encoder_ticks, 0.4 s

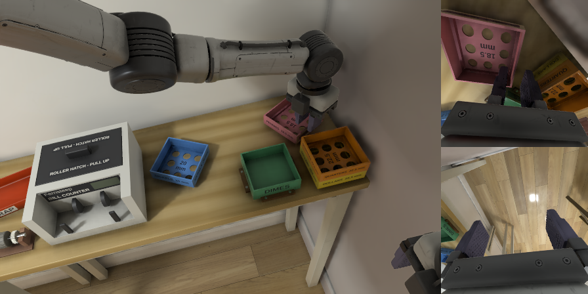R joints 45 3 -63 70 40 -92 55, 517 30 172, 0 0 -100, 0 -100 0, 94. L joints 28 29 -19 51 36 -76 27, 528 452 60, 0 -1 -100, 52 -85 0, 24. Torso joints 618. Camera 294 -33 620, 3 64 -77, 98 -18 -11
2559,2084,1327,2849,2508,1006,2678,94,2367,2382,1829,2632,2455,1184,2350,24,618

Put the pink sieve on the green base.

2558,2084,1327,2849,2508,1006,2678,94,2395,2352,1820,2524,2442,1251,2315,0,618
